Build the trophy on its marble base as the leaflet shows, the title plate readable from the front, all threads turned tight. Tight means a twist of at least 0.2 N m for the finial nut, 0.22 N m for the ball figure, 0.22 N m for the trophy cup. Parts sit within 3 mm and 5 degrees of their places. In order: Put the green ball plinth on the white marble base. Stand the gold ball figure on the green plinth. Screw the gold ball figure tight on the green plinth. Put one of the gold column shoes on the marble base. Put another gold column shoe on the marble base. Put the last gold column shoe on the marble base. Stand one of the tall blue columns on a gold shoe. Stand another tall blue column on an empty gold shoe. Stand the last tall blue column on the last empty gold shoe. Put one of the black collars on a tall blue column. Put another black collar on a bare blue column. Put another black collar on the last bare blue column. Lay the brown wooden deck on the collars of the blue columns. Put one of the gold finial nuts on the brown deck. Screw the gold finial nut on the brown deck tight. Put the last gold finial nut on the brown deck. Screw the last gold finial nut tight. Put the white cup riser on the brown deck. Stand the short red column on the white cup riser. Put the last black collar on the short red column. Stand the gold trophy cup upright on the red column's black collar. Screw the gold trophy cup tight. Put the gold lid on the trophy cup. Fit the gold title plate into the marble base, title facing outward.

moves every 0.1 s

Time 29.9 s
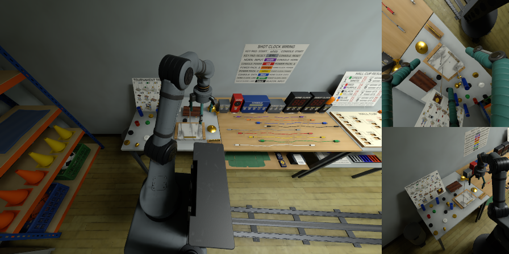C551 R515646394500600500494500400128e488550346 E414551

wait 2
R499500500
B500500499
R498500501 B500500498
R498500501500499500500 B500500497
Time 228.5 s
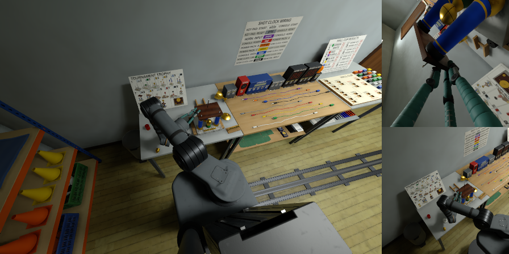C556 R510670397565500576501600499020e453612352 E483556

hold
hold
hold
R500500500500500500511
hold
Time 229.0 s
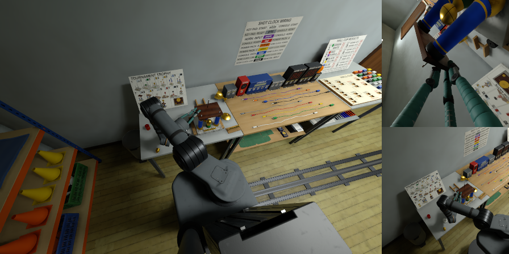C556 R510670397565501576501600498024e453612352 E483556

hold
hold
R499500499
R494500492501500501500
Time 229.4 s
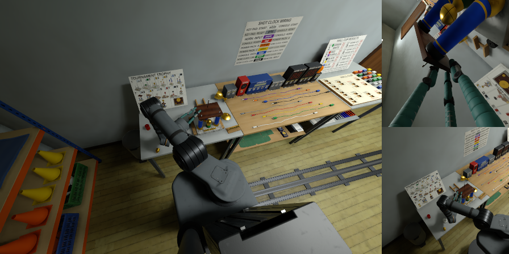C556 R510670396565500576501600499032e453612352 E483556

R487501485500500501518
R481499480499499501500
R479497478497500501500
R476502476490500504500
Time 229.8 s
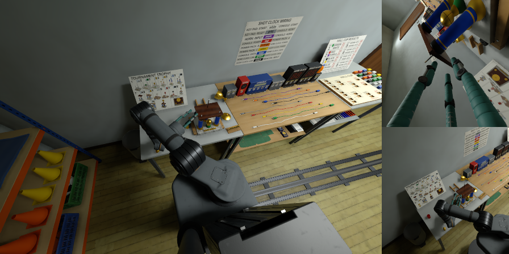C556 R502669388564504576499600495049e445610343 E483556

R471509475483499508500
R467513473479499510500
R466514471477499510500
R465514471476497510500
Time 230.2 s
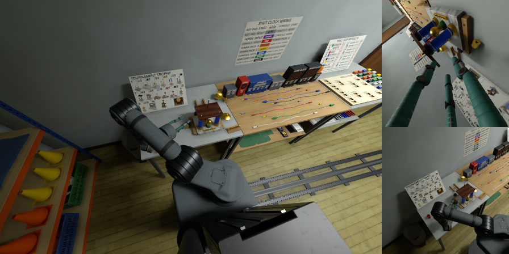C556 R487675376559536572486593465050e438592329 E483556

R465514471476496511500
R465515471477496511500
R464514471477496511500
R464514471477495512500
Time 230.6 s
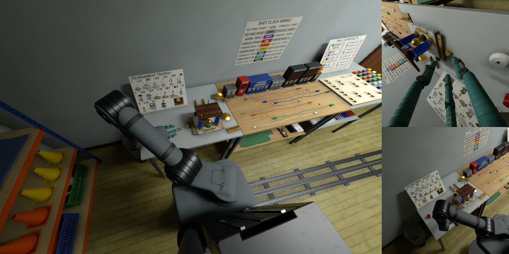C556 R472681363547567558476573436050e441574318 E483556

R464514471477494513500
R464514471478494513500
R464513471478493513500
R463513471478492514500
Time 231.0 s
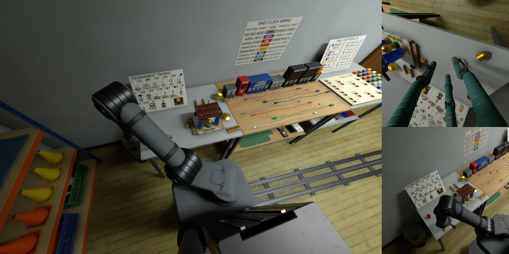C556 R457687350527589537473544414050e447564315 E483556

R463513471479492514500
R464512472480492514500
R466512473481493514500
R476514482487495511500
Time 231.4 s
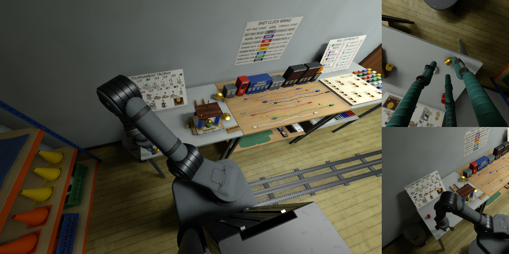C556 R442692338507599513477515404050e450562318 E483556

R487517493493497507500
R495512497496498504500
R498504499
hold
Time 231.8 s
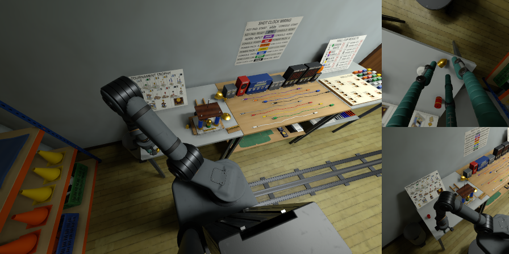C556 R440696336502600509479509403050e449565321 E483556

hold
hold
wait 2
R501512501
R501523501500499500500
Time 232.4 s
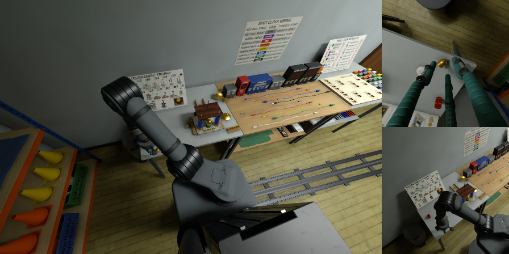C556 R439698336501600509479509403050e449567322 E483556

R501525500
R501520501500499500500
R501514502
R501508502
